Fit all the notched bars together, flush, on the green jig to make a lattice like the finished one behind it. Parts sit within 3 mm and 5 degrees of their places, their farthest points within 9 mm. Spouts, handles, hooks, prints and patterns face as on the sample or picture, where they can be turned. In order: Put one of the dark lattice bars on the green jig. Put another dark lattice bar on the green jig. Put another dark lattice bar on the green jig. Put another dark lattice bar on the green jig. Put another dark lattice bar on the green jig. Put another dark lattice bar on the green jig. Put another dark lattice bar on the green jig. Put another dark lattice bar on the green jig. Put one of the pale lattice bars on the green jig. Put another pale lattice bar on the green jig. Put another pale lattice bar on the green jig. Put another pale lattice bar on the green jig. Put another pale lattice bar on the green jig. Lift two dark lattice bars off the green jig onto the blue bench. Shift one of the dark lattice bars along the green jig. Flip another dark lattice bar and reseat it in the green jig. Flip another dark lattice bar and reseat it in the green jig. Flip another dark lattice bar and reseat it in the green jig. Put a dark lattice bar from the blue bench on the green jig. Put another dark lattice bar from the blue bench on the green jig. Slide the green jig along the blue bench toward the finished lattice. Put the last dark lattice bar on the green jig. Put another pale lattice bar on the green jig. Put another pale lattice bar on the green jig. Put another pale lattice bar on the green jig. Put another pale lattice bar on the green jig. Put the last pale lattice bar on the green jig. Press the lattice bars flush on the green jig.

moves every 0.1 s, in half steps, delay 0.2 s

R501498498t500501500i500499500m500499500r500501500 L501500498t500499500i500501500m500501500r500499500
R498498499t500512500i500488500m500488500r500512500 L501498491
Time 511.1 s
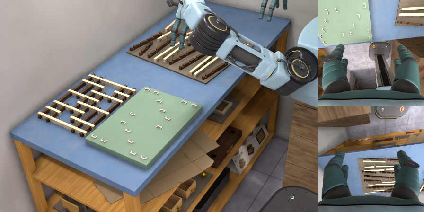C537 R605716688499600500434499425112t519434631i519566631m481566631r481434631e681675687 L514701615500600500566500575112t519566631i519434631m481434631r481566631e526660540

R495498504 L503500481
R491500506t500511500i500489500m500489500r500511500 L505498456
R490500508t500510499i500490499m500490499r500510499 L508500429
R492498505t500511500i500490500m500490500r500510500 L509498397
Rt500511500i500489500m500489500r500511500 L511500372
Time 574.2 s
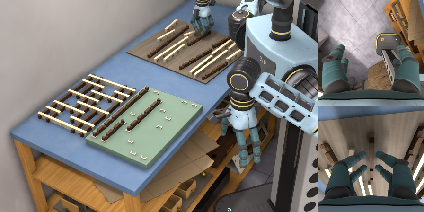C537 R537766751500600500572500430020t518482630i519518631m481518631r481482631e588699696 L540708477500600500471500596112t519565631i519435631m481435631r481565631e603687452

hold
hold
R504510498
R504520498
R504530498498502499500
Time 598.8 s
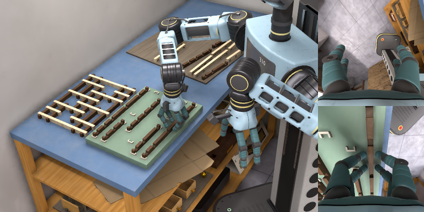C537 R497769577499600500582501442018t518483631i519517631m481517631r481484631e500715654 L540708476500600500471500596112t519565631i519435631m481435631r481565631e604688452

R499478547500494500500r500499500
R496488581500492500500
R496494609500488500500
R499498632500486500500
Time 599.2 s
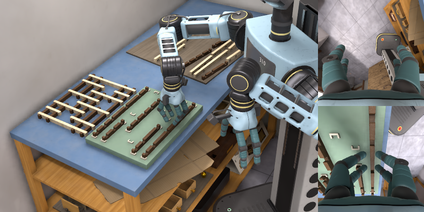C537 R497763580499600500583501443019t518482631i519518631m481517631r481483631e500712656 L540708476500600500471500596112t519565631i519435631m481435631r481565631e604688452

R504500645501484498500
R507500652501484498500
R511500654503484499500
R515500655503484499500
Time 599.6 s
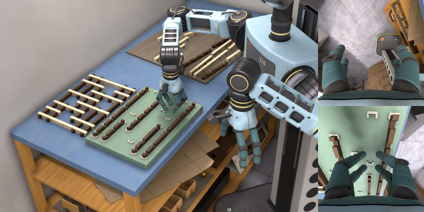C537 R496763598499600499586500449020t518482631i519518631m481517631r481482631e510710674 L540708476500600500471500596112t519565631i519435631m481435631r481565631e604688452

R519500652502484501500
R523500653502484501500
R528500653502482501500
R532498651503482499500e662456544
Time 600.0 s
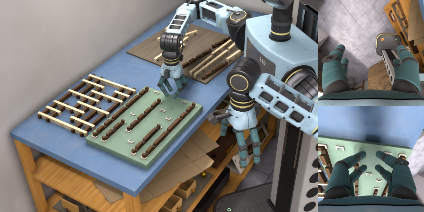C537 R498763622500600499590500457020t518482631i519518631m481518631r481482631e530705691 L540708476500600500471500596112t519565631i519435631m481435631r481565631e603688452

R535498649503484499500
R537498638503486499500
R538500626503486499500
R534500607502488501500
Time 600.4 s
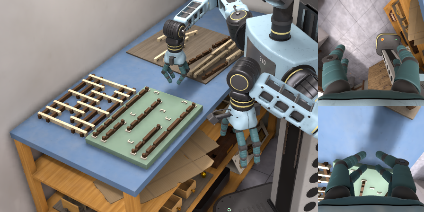C537 R502762645500600499594500465020t518482631i519518631m481518631r481482631e555697700 L540708476500600500471500596112t519565631i519435631m481435631r481565631e604687452

R529500588500490500500
R523500564
R517500544503494499500
hold
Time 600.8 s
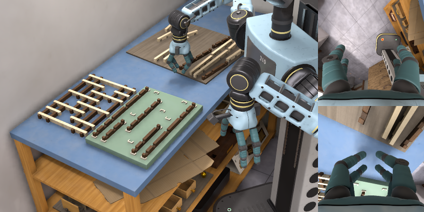C537 R508763663500600499596500472020t518482631i519518631m481518631r481482631e574693699 L540708476500600500471500596112t519565631i519435631m481435631r481565631e604687452

R504500512
R502498504500500500500
hold
hold
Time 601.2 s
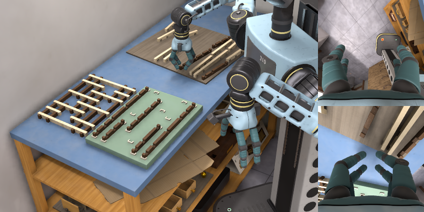C537 R510763668500600500597500474020t518482631i519518631m481518631r481482631e578692698 L540708476500600500471500596112t519565631i519435631m481435631r481565631e604687452

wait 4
R501500498
hold
hold
hold
B500500499
B503503493
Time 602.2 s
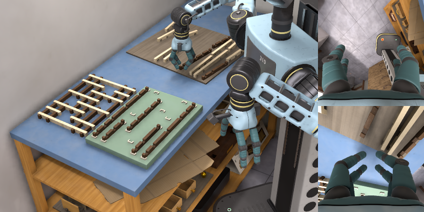C537 R509763668500600500597500474020t518482631i519518631m481518631r481482631e578692698 L540708476500600500471500596112t519565631i519435631m481435631r481565631e604687452

B508508480
B514514464
B519520451
B523524440
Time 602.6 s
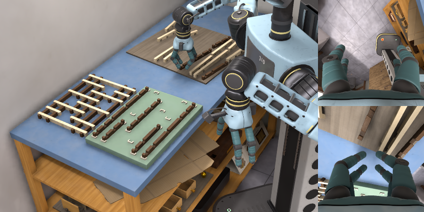C537 R512763670500600499596500471020t518482631i519518631m481518631r481482631e580692697 L535708477500600500474500597112t519565631i519435631m481435631r481565631e600687450

B527527431
B529528425
B530529423
B530529424
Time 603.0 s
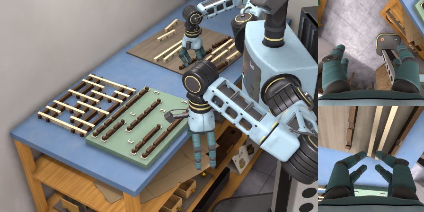C537 R522762670500600500589500454020t518482631i519518631m481518631r481482631e593692687 L511708477500600500492500600112t519565631i519435631m481435631r481565631e572687440

B529528428
B526525435
B521521445
B516516458
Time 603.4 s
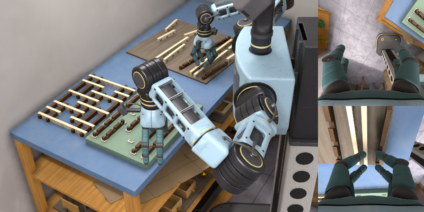C537 R534763670500600500577500436020t518482631i519518631m481518631r481482631e607692670 L481708483500600500513500599112t519565631i519435631m481435631r481565631e533687434

B511511472
B505506486
hold
hold
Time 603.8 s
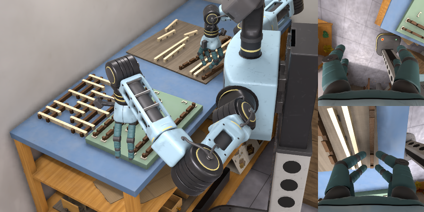C537 R540763669500600500569500428020t518482631i519518631m481518631r481482631e614692659 L467708489500600500524500597112t519565631i519435631m481435631r481565631e510687435

hold
hold
hold
hold
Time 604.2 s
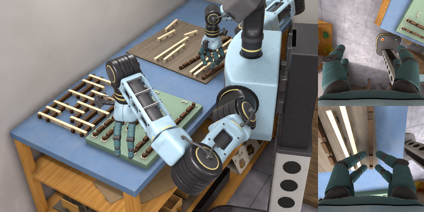C537 R541763669500600500569500428020t518482631i519518631m481518631r481482631e615692659 L468708489500600500524500597112t519565631i519435631m481435631r481565631e509687435

hold
hold
R503502499
R503506499
R504512500
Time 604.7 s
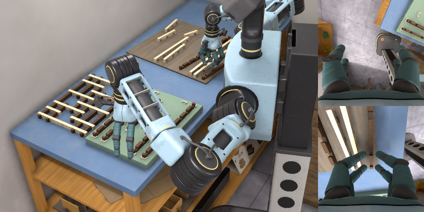C537 R540763669500600500569500428020t518482631i519518631m481518631r481482631e614692659 L467708489500600500524500597112t519565631i519435631m481435631r481565631e509687435

R504518500
R503520502
R503518502
hold
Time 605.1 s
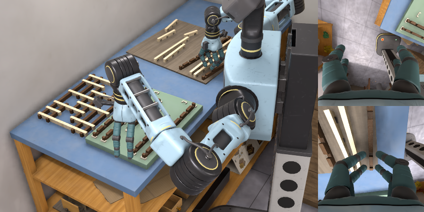C537 R541765669500600500569500428020t518482631i519518631m481518631r481482631e614692659 L467708489500600500524500597112t519565631i519435631m481435631r481565631e509687435

R503506499
hold
hold
hold
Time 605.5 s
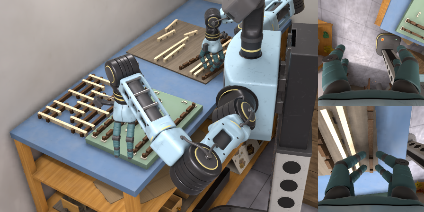C537 R541767669500600500569500428020t518482631i519518631m481518631r481482631e614692659 L467708489500600500524500597112t519565631i519435631m481435631r481565631e509687435

R504512500
R504522500
R504532500
R504534500
R503530499
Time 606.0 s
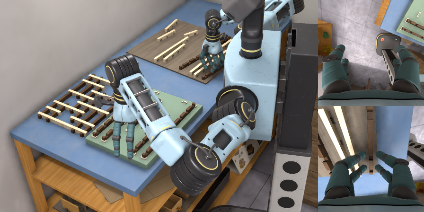C537 R541769669500600500569500428020t518482631i519518631m481518631r481482631e614691659 L467708489500600500524500597112t519565631i519435631m481435631r481565631e509687435

R503522499
R501514498
hold
hold
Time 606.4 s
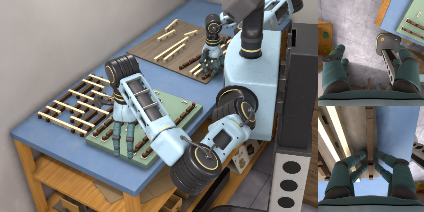C537 R542773669500600500569500428020t518482631i519518631m481518631r481482631e613691660 L467708489500600500524500597112t519565631i519435631m481435631r481565631e509687435

Rt500504500i500495500m500496500r500504500
hold
Rt500504500m500496500r500504500
Rt500504500i500495500m500496500r500504500
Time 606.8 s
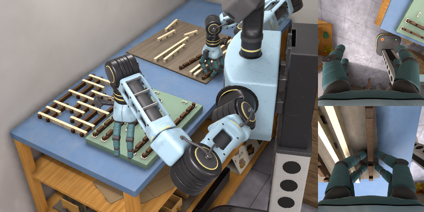C537 R541774669500600500569500428016t518484631i519516631m481516631r481484631e612691661 L467708489500600500524500597112t519565631i519435631m481435631r481565631e509687435

Rt500504500i500495500m500496500r500504500
Rt500502500i500498500m500496500r500504500
Rt500502499i500496498m500497499r500503499
Rt500507497i500489495m500490495r500510495
Rt500511494i500482491m500483491r500517491
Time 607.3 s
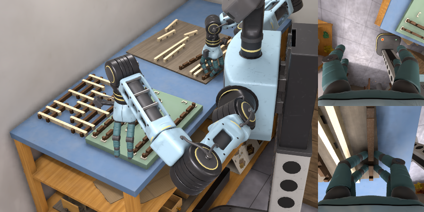C537 R541774669500600500569500428009t518487631i519513632m481513631r481487631e612691661 L467708489500600500524500597112t519565631i519435631m481435631r481565631e509687435

Rt500512495i500481491m500482491r500518491
R503498499
R503490499
R503478499
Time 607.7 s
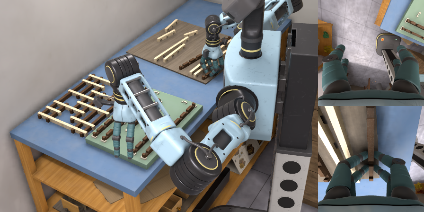C537 R541774669500600500569500428006t518489630i519511631m481511630r481489630e612691661 L467708489500600500524500597112t519565631i519435631m481435631r481565631e509687435

R500458500500498500500e511502490
R501442498501494498500e515504488
R498438496501486498500
R494442494500476500500
